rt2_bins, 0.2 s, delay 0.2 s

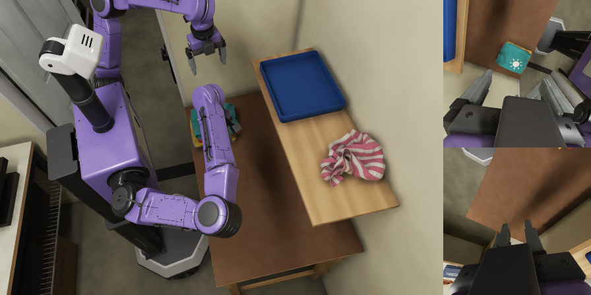R 391 -122 377, 11 -13 -99, 78 63 1, 31. L 425 89 530, 0 -1 -100, -100 -5 0, 94. Base. Camera 263 -651 1223, 11 51 -85, 94 -34 -8

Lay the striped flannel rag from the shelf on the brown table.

0 128 129 128 128 128 128 172 128 128 128 128 128 128 0 128 128 124
